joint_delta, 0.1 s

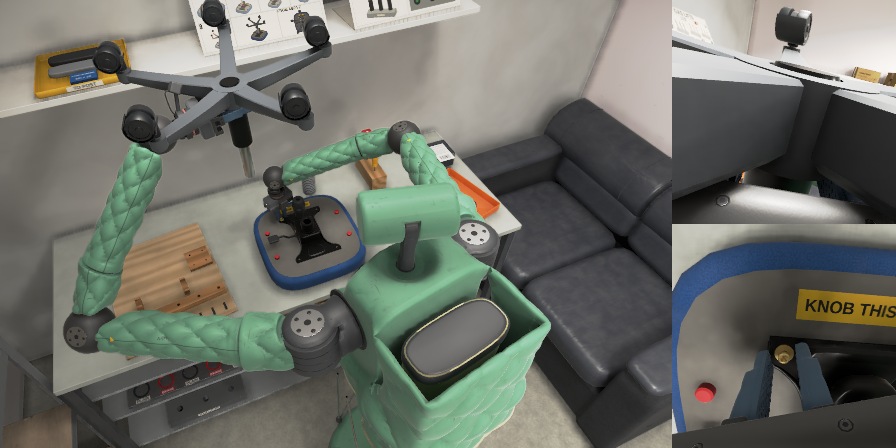R joints 88 23 -109 85 -91 70 55, 845 -17 870, 0 0 -100, 14 -99 0, 22. L joints 82 55 -32 121 143 -44 -19, 532 151 1635, -4 -100 7, -100 4 0, 49. Torso joints 731. Base. Camera -406 457 2251, 58 -34 -74, -53 -85 -3

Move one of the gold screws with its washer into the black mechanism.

R502501501502502503503500 L506499498498499498503490 T501 B500500500
